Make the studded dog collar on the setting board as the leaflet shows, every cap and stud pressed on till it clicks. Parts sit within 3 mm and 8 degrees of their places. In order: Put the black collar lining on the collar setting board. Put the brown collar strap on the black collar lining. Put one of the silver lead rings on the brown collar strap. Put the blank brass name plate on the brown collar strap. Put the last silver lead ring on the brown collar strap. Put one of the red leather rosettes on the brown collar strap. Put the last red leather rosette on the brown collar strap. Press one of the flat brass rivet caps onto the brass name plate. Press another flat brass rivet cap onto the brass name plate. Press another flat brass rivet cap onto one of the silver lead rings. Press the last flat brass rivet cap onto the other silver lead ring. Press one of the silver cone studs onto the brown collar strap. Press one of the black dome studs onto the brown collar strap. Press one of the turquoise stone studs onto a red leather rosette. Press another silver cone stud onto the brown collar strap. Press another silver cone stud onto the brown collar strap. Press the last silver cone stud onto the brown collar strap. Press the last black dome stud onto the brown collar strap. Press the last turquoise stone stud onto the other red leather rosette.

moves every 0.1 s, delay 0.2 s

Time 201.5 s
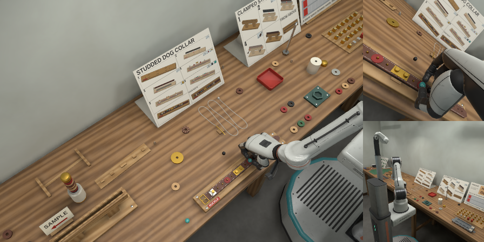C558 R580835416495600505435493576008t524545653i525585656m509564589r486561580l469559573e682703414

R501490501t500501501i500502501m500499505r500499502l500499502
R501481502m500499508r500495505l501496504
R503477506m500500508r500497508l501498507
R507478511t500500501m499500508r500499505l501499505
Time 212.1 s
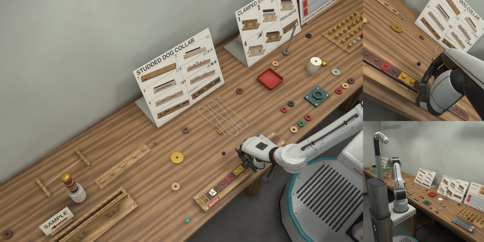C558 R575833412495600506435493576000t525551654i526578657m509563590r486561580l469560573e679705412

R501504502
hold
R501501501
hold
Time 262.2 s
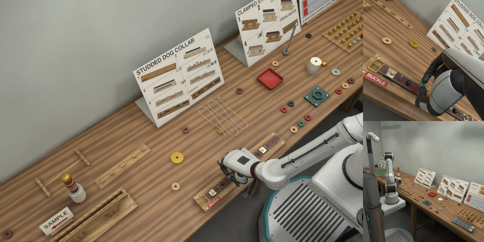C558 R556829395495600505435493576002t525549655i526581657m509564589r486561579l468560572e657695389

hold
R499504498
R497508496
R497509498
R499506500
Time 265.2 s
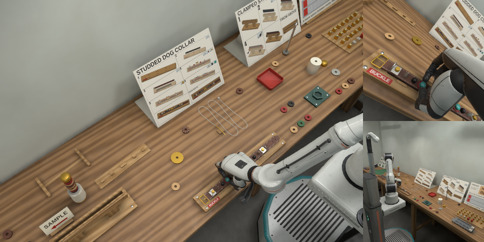C558 R555835394495600505435493576009t524545653i525586655m509564589r486561580l469560572e652698387

R503476502t495484511i497517509m500498511r501496506l500498505
R505474504t497486517i497516518m500500508r501499507l501497505
R510472509t499489517i498512517m500501506r499499506l502498504
R516470513t502495509r499501505l502498504
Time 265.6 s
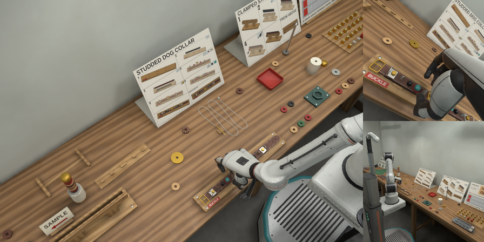C558 R556826395495600505435493576036t520527665i522607667m509561602r487557588l469556579e658695389

R523467518t501496504r499500503l501500503
R525462522r500500502
R516459520t499497501l500501502
R501462515t500502499
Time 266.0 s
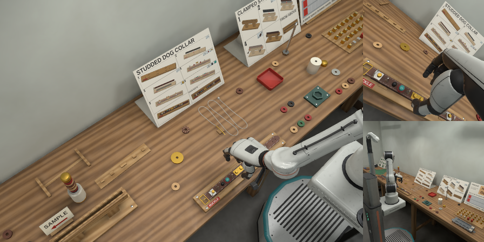C558 R564812402495600505435492575046t521520676i521612676m509562605r486557593l470555583e675689394

R478480501t500502500
R462499489
R464507486
R476506490
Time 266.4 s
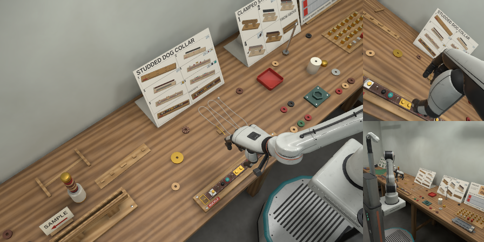C558 R557803403495600505435493576045t521521676i521612676m509562605r486557593l470556584e674690394

R489502495
hold
hold
hold
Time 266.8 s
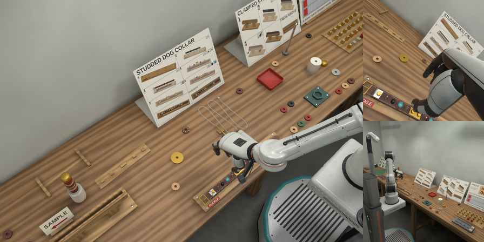C558 R550804401496600505435493576045t521521676i521612676m509562605r486557593l470556584e667691393

hold
hold
hold
hold
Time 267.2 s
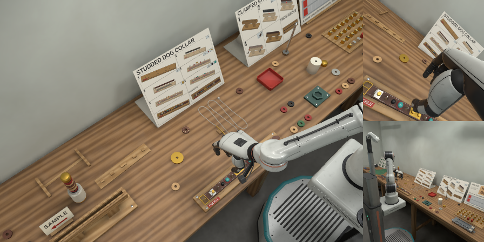C558 R550804401496600505435493576045t521521676i521612676m509562605r486557593l470556584e667691393

hold
hold
hold
hold
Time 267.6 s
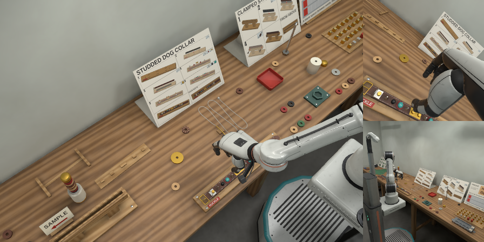C558 R550804401495600505435493576045t521521676i521612676m509562605r486557593l470556584e667691393

hold
hold
hold
hold
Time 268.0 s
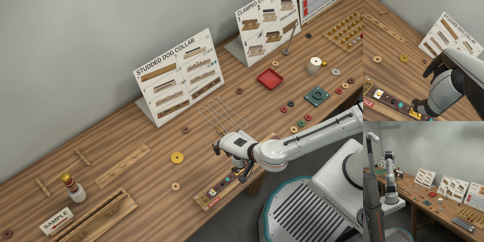C558 R550804401495600505435493576045t521521676i521612676m509562605r486557593l470556584e667691393

done
